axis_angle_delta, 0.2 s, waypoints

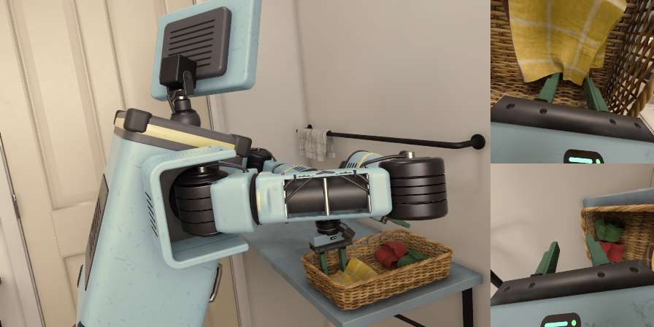R 599 -135 1004, 81 -2 -58, -58 2 -81, 49. L 456 13 831, 4 0 -100, -99 15 -4, 46. Base. Camera -109 -891 1352, 35 92 -17, 92 -37 -13

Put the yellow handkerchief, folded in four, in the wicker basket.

right position: 0.0 0.0 0.0
left position: 0.0 0.0 -0.3
base: 0.0 0.0 0.0
